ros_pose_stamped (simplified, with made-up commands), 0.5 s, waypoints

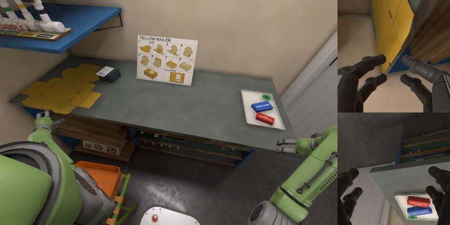R 476 -443 907, 32 -20 -93, 23 97 -13, 112, tips 18 -64 147, 18 64 147, -18 65 147, -18 -65 147. L 427 798 838, 68 65 -34, -24 -24 -94, 24, tips 18 20 146, 18 -20 146, -18 -19 147, -18 20 147. Base. Head 14 50. Camera 107 20 1468, 62 15 -77, 24 -97 0
right_pose: {position: {x: 0.4759, y: -0.4431, z: 0.9068}, orientation: {x: 0.102, y: 0.976, z: -0.083, w: 0.172}}
right_gripper: {position: 0.1123}
right_thumb: {thumb_x: 0.0185, thumb_y: -0.0642, thumb_z: 0.1467}
right_index: {index_x: 0.0184, index_y: 0.0641, index_z: 0.1468}
right_middle: {middle_x: -0.0184, middle_y: 0.0647, middle_z: 0.1467}
right_ring: {ring_x: -0.0184, ring_y: -0.0646, ring_z: 0.1469}
left_pose: {position: {x: 0.4270, y: 0.7975, z: 0.8380}, orientation: {x: -0.753, y: 0.320, z: -0.226, w: 0.528}}
left_gripper: {position: 0.0243}
left_thumb: {thumb_x: 0.0184, thumb_y: 0.0200, thumb_z: 0.1463}
left_index: {index_x: 0.0184, index_y: -0.0202, index_z: 0.1464}
left_middle: {middle_x: -0.0184, middle_y: -0.0194, middle_z: 0.1467}
left_ring: {ring_x: -0.0184, ring_y: 0.0198, ring_z: 0.1468}
base: {forward: 0.0000, left: 0.0000, turn_left: 0.000}
head: {pan: 0.243, tilt: 0.871}

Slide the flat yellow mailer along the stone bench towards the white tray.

right_pose: {position: {x: 0.4755, y: -0.4432, z: 0.9069}, orientation: {x: 0.102, y: 0.976, z: -0.083, w: 0.172}}
right_thumb: {thumb_x: 0.0184, thumb_y: -0.0649, thumb_z: 0.1470}
right_index: {index_x: 0.0184, index_y: 0.0638, index_z: 0.1471}
right_middle: {middle_x: -0.0184, middle_y: 0.0638, middle_z: 0.1469}
right_ring: {ring_x: -0.0184, ring_y: -0.0640, ring_z: 0.1471}
left_pose: {position: {x: 0.4660, y: 0.8356, z: 0.8084}, orientation: {x: -0.735, y: 0.314, z: -0.234, w: 0.554}}
left_gripper: {position: 0.0247}
left_index: {index_x: 0.0184, index_y: -0.0203, index_z: 0.1463}
left_middle: {middle_x: -0.0184, middle_y: -0.0197, middle_z: 0.1468}
left_ring: {ring_x: -0.0184, ring_y: 0.0201, ring_z: 0.1469}
base: {forward: -0.0001, left: -0.0001, turn_left: 0.000}
head: {pan: 0.241, tilt: 0.870}
